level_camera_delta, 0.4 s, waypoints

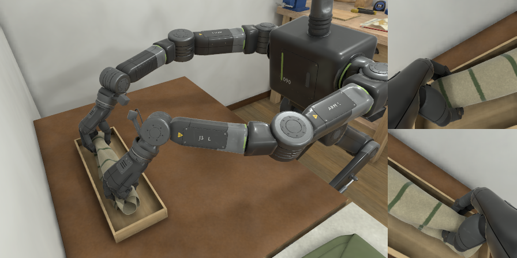R -316 575 665, 6 99 -13, -82 -2 -57, 13, tips 16 28 124, 24 55 125, 7 57 128, -10 43 56, -22 42 51. L -206 576 488, -9 99 10, 82 2 57, 28, tips 13 -18 124, 24 -66 125, 6 -57 124, -10 -43 56, -22 -42 51. Base. Camera 619, -2 60 80, 100 3 0

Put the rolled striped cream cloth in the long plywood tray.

R506506505501500498488t501520494i498491496m499485492r500500500l501499500 L506506504500500500485t504480496i498509498m500504498r500500500l501500501 B500500500
